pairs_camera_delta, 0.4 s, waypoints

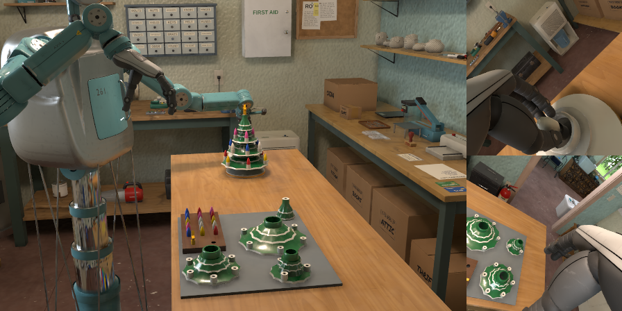R -198 -113 1158, 2 96 27, 97 6 -25, 96, tips 15 -12 123, 21 106 124, 4 106 125. L 56 -71 2199, 1 96 27, 6 27 -96, 19, tips 15 -29 125, 23 -63 125, 7 -64 126. Base. Camera 619, -2 -96 -28

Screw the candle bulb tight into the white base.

R: position x=+0 y=+0 z=+0 | L: position x=+0 y=+1 z=+0 rotation rx=+0.2 ry=+19.2 rz=+5.9 grip=-19 thumb thumb_x=+2 thumb_y=-11 thumb_z=-4 index index_x=+0 index_y=+3 index_z=-2 middle middle_x=+0 middle_y=+3 middle_z=-3 | base forward=+0 left=+0 turn_left=+0.0
